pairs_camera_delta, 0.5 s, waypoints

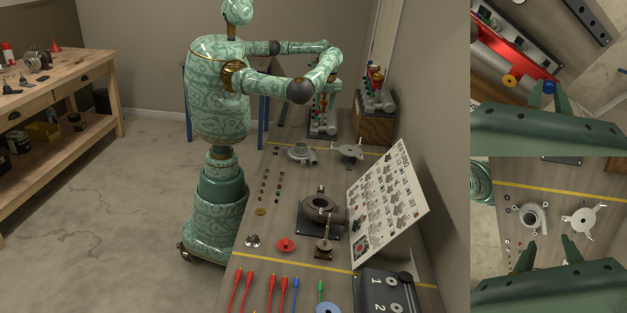R 382 -214 1541, -1 87 50, 99 -6 12, 50. L 482 -410 2046, -1 86 51, -24 -49 84, 22. Base. Camera 851, 0 -86 -50

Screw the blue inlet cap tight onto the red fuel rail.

R: position x=+0 y=+0 z=+0 | L: position x=+0 y=-1 z=+0 rotation rx=+0.0 ry=+0.4 rz=+0.3 grip=+15 | base forward=+0 left=+0 turn_left=+0.0
